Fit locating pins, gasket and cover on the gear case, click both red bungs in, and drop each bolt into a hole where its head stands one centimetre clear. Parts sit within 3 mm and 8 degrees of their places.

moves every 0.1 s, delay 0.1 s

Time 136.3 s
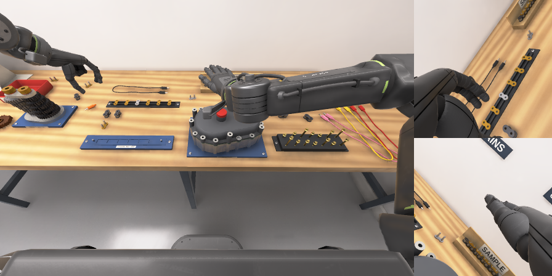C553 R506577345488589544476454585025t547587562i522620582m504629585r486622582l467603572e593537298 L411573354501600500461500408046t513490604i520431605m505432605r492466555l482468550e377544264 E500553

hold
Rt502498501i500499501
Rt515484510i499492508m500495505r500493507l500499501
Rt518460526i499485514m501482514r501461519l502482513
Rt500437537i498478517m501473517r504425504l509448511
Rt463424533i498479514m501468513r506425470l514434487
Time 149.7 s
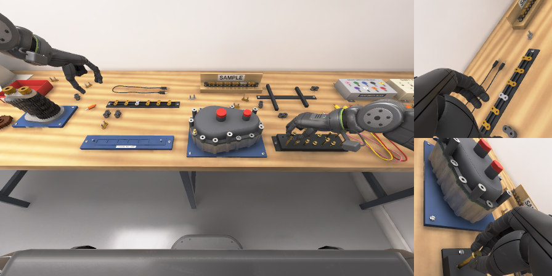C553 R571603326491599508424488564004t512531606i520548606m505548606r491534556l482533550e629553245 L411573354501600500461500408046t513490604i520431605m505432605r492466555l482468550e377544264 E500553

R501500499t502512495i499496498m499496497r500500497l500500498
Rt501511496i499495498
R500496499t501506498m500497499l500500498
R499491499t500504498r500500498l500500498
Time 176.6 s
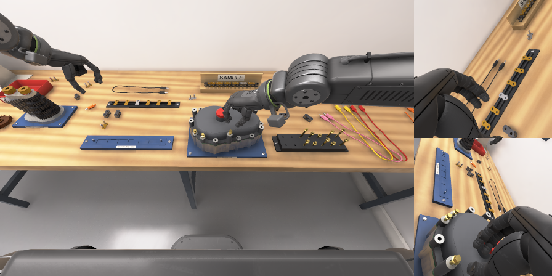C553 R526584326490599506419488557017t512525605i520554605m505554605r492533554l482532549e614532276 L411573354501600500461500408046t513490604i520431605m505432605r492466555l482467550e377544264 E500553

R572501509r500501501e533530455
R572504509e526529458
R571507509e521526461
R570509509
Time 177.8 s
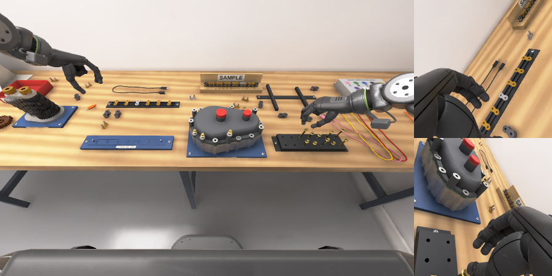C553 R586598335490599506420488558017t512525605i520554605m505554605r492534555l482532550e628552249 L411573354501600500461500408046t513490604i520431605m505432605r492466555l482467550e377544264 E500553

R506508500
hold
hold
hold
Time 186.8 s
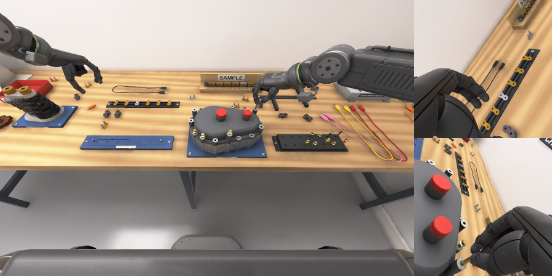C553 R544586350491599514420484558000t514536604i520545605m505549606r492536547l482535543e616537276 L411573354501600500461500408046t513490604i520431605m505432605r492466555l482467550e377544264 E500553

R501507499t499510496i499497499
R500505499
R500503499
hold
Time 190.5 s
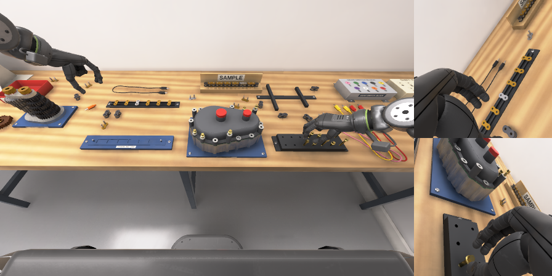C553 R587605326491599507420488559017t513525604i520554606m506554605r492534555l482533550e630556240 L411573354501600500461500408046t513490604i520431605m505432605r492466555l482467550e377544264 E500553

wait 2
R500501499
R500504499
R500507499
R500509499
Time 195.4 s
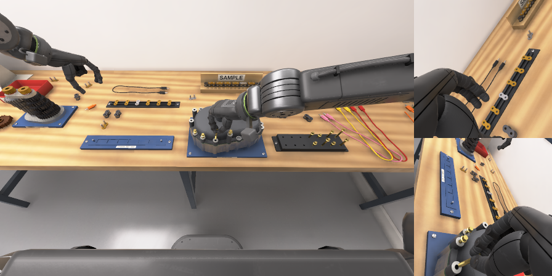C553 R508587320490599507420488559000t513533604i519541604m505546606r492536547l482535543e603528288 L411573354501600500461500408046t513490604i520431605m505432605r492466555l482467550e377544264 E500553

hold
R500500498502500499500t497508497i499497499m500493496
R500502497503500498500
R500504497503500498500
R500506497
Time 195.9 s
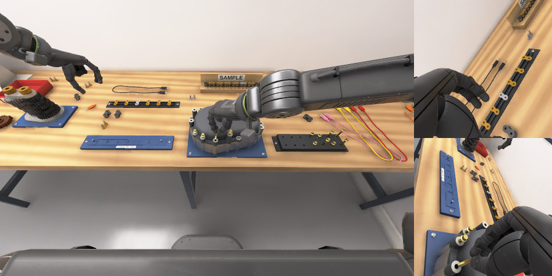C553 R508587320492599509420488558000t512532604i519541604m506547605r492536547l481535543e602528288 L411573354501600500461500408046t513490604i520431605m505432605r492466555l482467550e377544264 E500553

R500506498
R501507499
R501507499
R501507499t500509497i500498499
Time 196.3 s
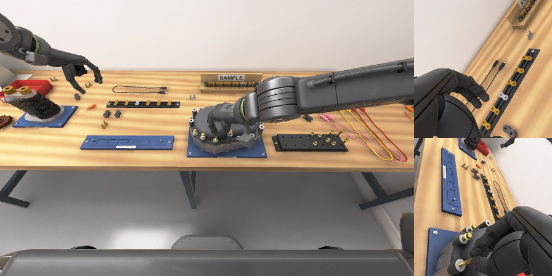C553 R508590320493599510420488558000t511532604i519540604m506547605r492536547l481535543e602530289 L411573354501600500461500408046t513490604i520431605m505432605r492466555l482467550e377544264 E500553

R501506499
R501506499e498501502
R501506499
hold
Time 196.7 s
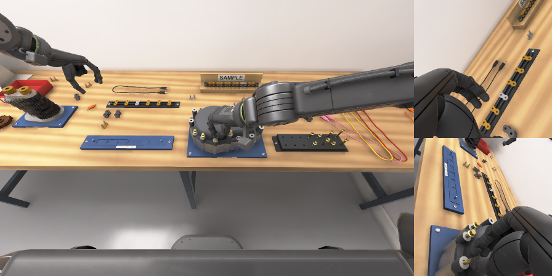C553 R508592320493599510420488558000t512532604i519540604m506547605r492536547l481535543e601531290 L411573354501600500461500408046t513490604i520431605m505432605r492466555l482467550e377544264 E500553

hold
hold
R501500499500502500500t500507498m499494497
R501500499500503500500t500502499i500499500m500498499
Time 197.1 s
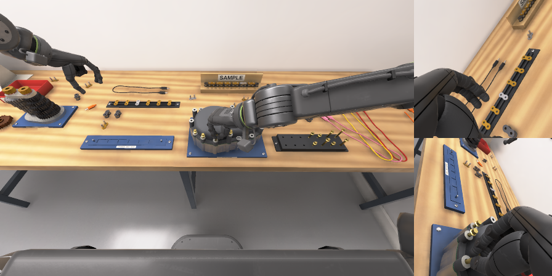C553 R508593320493599510420488558000t512532604i519540604m506547605r492536547l481535543e601531290 L411573354501600500461500408046t513490604i520431605m505432605r492466555l482467550e377545264 E500553

Rt500499500i500501500m500501500
Rt500499500m500501500
Rt500498500i500503500m500502500
R501498499t500497500i500503500m500502500
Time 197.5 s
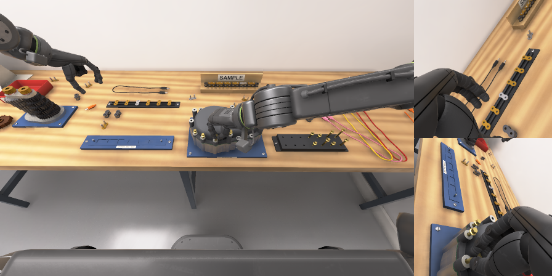C553 R508593320493599510421488560002t512531604i519541604m506549606r492536547l481535543e601531291 L411573354501600500461500408046t513490604i520431605m505432605r492466555l482467550e377544264 E500553

R502495499t500495500i501508500m500504499r500500501l500500501
R504491500t500498500i500508500m500502499r500499502l500499502
R511485501t500497501i500511501m500503500r500498503l501498503
R520480502t500498500i500506501r500499505l500499502
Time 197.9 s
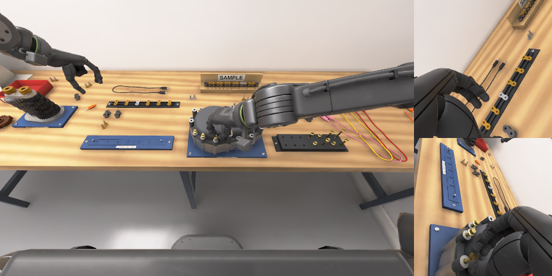C553 R508591320493599510421488560011t512527604i520549604m506552605r492535549l481534544e603530289 L411573354501600500461500408046t513490604i520431605m505432605r492466555l482467550e377544264 E500553

R534480504m499501500l501498503
R547484507499500501500r500500503
R559489509l501499502
R566494510499499501500r500500502e538521451
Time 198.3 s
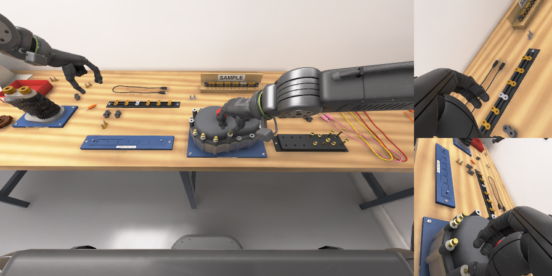C553 R521585322492599510421488560016t512525604i520554605m505554605r492534554l482532548e614531276 L411573354501600500461500408046t513490604i520431605m505432605r492466555l482467550e377545264 E500553

R570499511l500500501
R571502511
R572505511
R572508511l500501501
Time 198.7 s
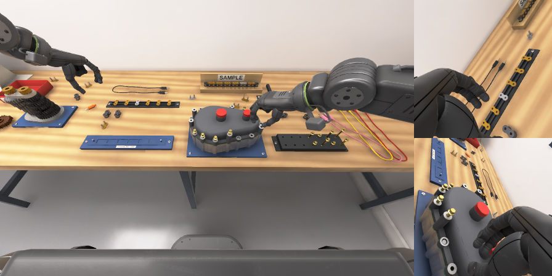C553 R545584326491599509421487560016t512525604i520554605m505554605r492534555l482532549e625542259 L411573354501600500461500408046t513490604i520431605m505432605r492466555l482467550e377544264 E500553

R571511511499499499500
R570514511
R567517511
R563519510499500500500
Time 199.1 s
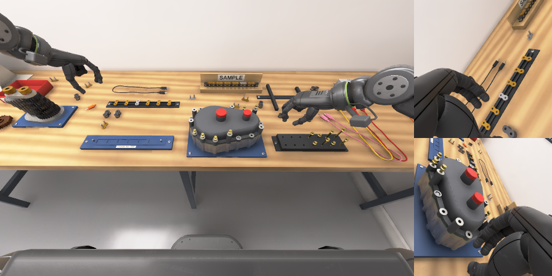C553 R570588331491599509420487559016t512525604i520554605m505554605r492534555l482533550e628550249 L411573354501600500461500408046t513490604i520431605m505432605r492466555l482467550e377544264 E500553

R556522508
R549525507
R538528506
R529528504499499499500
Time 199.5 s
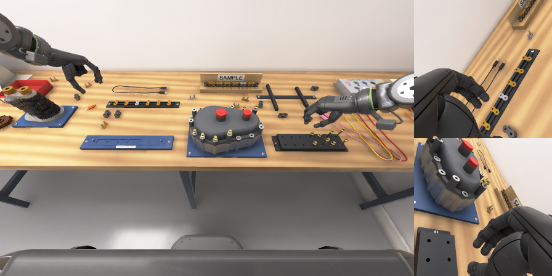C553 R589596334490599508420487559016t512525604i520554605m505554605r492534555l482533550e629552246 L411573354501600500461500408046t513490604i520431605m505432605r492466555l482467550e377544264 E500553

R518523502
R510516501
R504509500
hold
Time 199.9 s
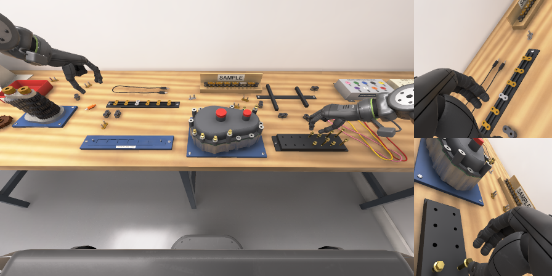C553 R595604335490599507420488558016t512525604i520554605m505554605r492534555l482533550e629553248 L411573354501600500461500408046t513490604i520431605m505432605r492466555l482467550e377544264 E500553

hold
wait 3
R499499499
hold
R498499499
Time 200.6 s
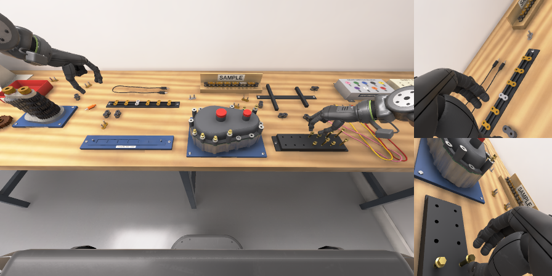C553 R595605335491599507420488558016t512525604i520554605m505554605r492534555l482533550e629553248 L411573354501600500461500408046t513490604i520431605m505432605r492466555l482467550e377544264 E500553

R499499499
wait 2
R500501499
R500503499
R500506499
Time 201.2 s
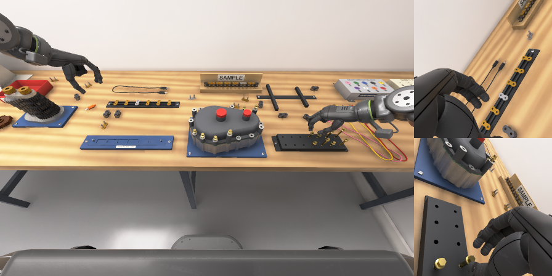C553 R595605335491599507420488558016t512525604i520554605m505554605r492534555l482533550e629553248 L411573354501600500461500408046t513490604i520431605m505432605r492466555l482467550e377544264 E500553

R500508499
R499508499
R499506499t500501500i500499500m500498500
Rt500504500i500497500m500495500
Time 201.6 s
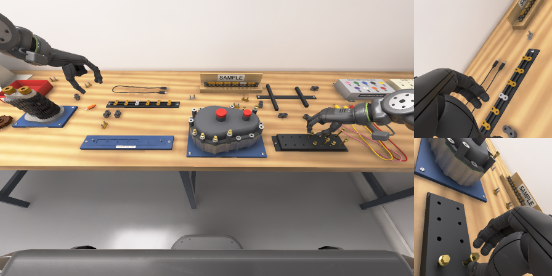C553 R595608335490599507420488559016t512525604i520554605m505553605r492534555l482533550e629553248 L411573354501600500461500408046t513490604i520431605m505432605r492466555l482467550e377544264 E500553

Ri500497500
Ri500496500m500495500
Rt500503500i500496500m500495500
Rt500503500i500496500m500495500
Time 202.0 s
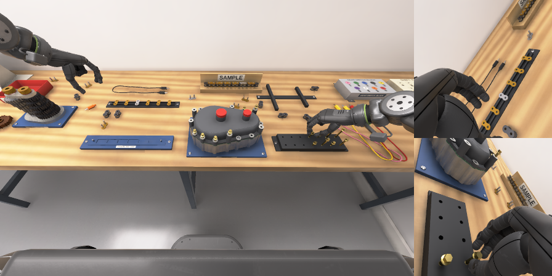C553 R595609335491599507420488558008t512529604i520550605m505548605r492534555l482533550e629553248 L411573354501600500461500408046t513490604i520431605m505432605r492466555l482467550e377544264 E500553

Rt500499500i500496500m501500500
Ri500496500m500501499
Ri500495500
Rt501505499i500500499m500497499
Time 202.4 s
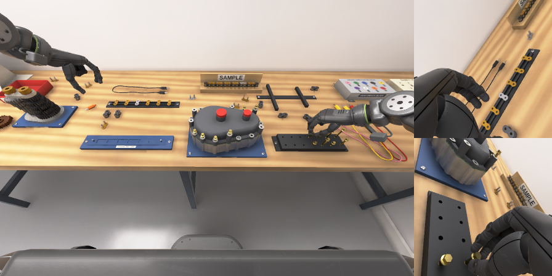C553 R595608335491599507420488558006t512528604i520546605m505547605r492534555l482533550e629553249 L411573354501600500461500408046t513490604i520431605m505432605r492466555l482467550e377544264 E500553

Rt501510498i499499499m500495499r500500498l500500499
Rt501508498i499500499l500500498
R500499499i499498499r500500497
R500496499t500506498i499496498m499496498l501500498
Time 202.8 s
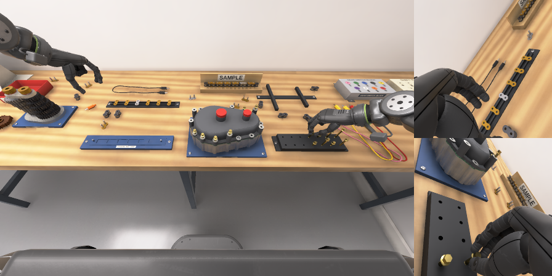C553 R595608335491599507420488558002t513531604i520547605m505545605r492534554l482533548e629553249 L411573354501600500461500408046t513490604i520431605m505432605r492466555l482467550e377544264 E500553

R500491499t500507498r500500498l501501498
R497481499t500506498i499496499m500497499r499500498
R494473500r499500498l500500498
R486467501t501506498r500500498l500500498
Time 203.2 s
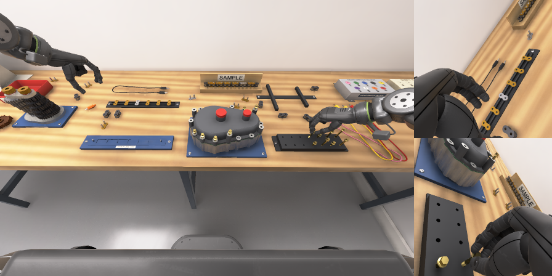C553 R594604335491599507420488558001t512531604i520546605m505545605r492534551l483534546e629553248 L411573354501600500461500408046t513490604i520431605m505432605r492466555l482467550e377544264 E500553

R478464504m500496498r500500498
R467464506
R459465508e495484517
R450469509
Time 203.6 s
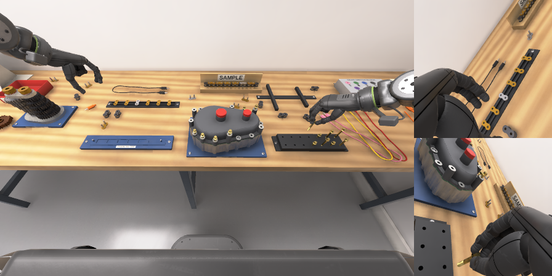C553 R586592337491599507420489559001t512532604i519546605m506545605r492534549l482534544e628550251 L411573354501600500461500408046t513490604i520431605m505432605r492466555l482467550e377544264 E500553

R443471510r500501499l500501499
R437475511
R434478513t501508497i499496498m499495497r500501499e482474538
R432482513t501509497i499495498m499494497r500501499l500501499e477472541
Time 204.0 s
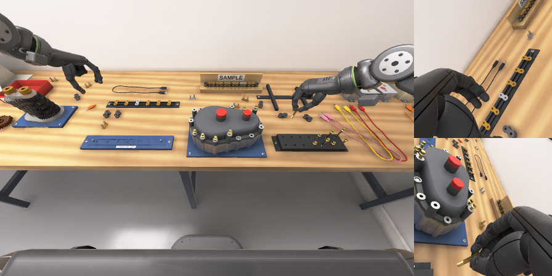C553 R566582341491599506420489559001t512532604i519546605m506545605r492535548l482534544e623542263 L411573354501600500461500408046t513490604i520431605m505432605r492466555l482467550e377544264 E500553

R431484513501500501500e473471541
R430487513e468473542
R430490513e463474543
R430494513e458476542
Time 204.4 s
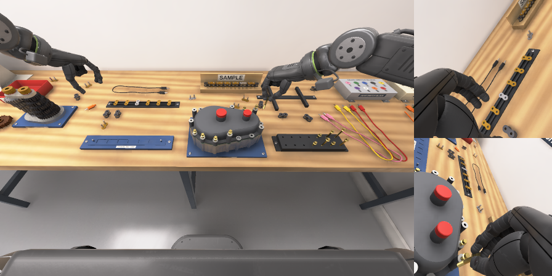C553 R541577346491599507420489559000t512532603i519545605m505544605r492536547l482535543e613531278 L411573354501600500461500408046t513490604i520431605m505432605r492466555l482467550e377544264 E500553

R431497513e454479541
R434500513e452483538
R438504512e451487534
R443509511
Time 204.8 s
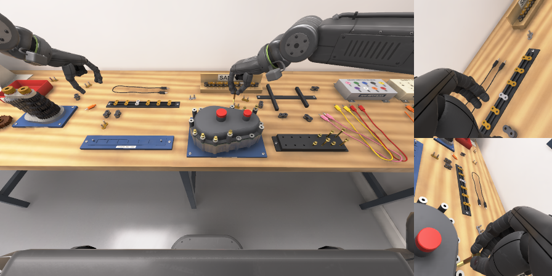C553 R517576351491599507420489559000t512532603i519545605m505544605r492536547l482535543e596524291 L411573354501600500461500408046t513490604i520431605m505432605r492466555l482467550e377545263 E500553

R450514509
R460519508m500493496
R470522506
R481520504
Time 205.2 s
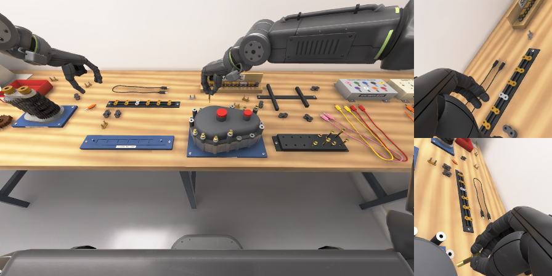C553 R500581355491599507420489558000t512532603i519545605m506544605r492536547l482535543e583524299 L411573354501600500461500408046t513490604i520431605m505432605r492466555l482467550e377544263 E500553

R490515502
R496508500
hold
hold
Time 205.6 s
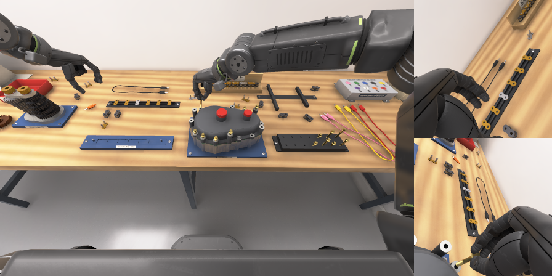C553 R496586356490599507420488558000t512532604i519545605m506544605r492536547l482535543e580525301 L411572354501600500461500408046t513490604i520431605m505432605r492466555l482467550e377544263 E500553

R501500499
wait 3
R502499498
R503500498
Rt501508498i499496499m499492495
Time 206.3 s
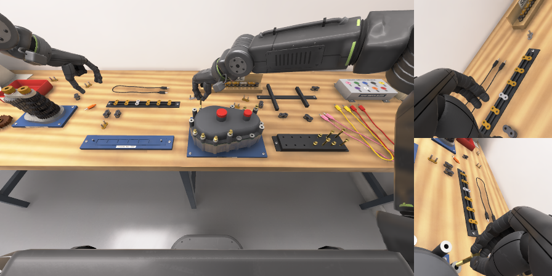C553 R496587356490599507420488558000t512532604i519545605m506544605r492536547l482535543e580525301 L411573354501600500461500408046t513490604i520431605m505432605r492466555l482467550e377544263 E500553

hold
hold
R501499499t501510497m498491495
hold
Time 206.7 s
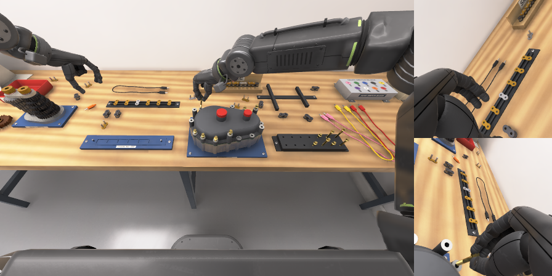C553 R496587356490599507420488558001t512531604i519545605m506544605r492536547l482535543e580526301 L411573354501600500461500408046t513490604i520431605m505432605r492466555l482467550e377544263 E500553

R500500498502500497500e492492500
R497501498507500491500
R496503497508500489500
R497504497506500492500
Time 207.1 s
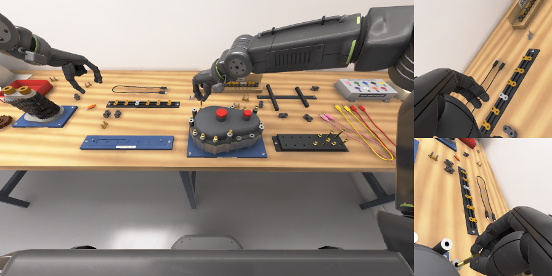C553 R495587356496599512419490558000t512532604i519545605m505544605r492536547l482535543e576521300 L411573354501600500461500408046t513490604i520431605m505432605r492466555l482467550e377544263 E500553

R500506498
R502506499
R502507499
R501508499
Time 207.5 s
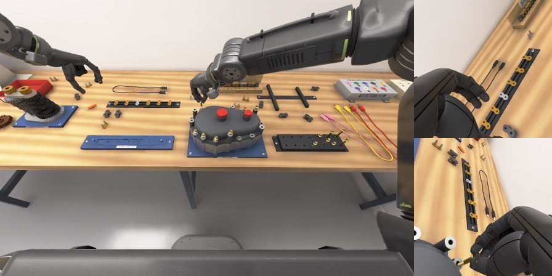C553 R495589356501599515419492558000t512532604i519545605m505544605r492536547l482535543e574520300 L411573354501600500461500408046t513490604i520431605m505432605r492466555l482467550e377544264 E500553

R501500499
hold
hold
hold
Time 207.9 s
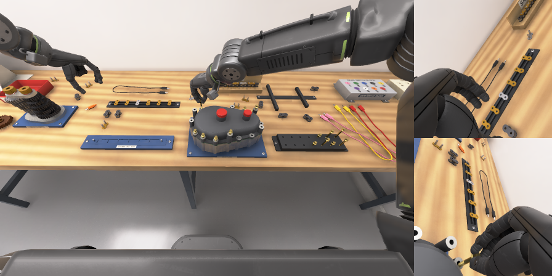C553 R495589356501599515419492558000t512531604i519545605m505543605r492536547l482535543e574520301 L411573354501600500461500408046t513490604i520431605m505432605r492466555l482467550e377544264 E500553

hold
hold
R501498499t501508497i500497499m500493496
R501496499t501506498i500498499m500495497
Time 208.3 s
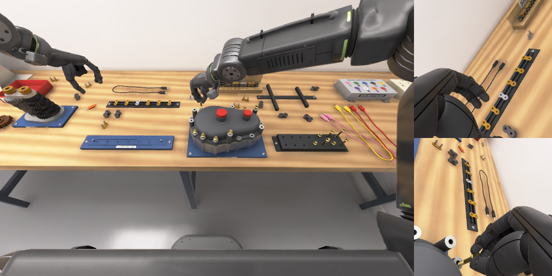C553 R495589356501599515419492558000t512531604i519545605m505543605r492536547l482535543e574520301 L411573354501600500461500408046t513490604i520431605m505432605r492466555l482467550e377544264 E500553

R501495499
R501494499m499494497
hold
R501497499
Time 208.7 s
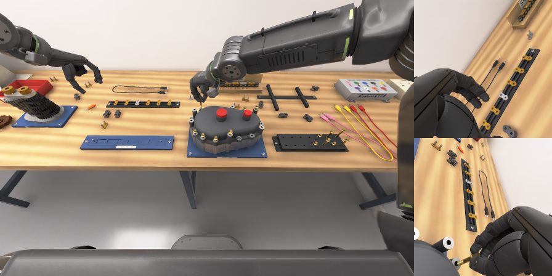C553 R495587356501599515419492558001t512531604i520545605m506544605r492536547l482535543e575519300 L411573354501600500461500408046t513490604i520431605m505432605r492466555l482467550e377544263 E500553

hold
hold
hold
R501500499498500500500
R501501499496500501500
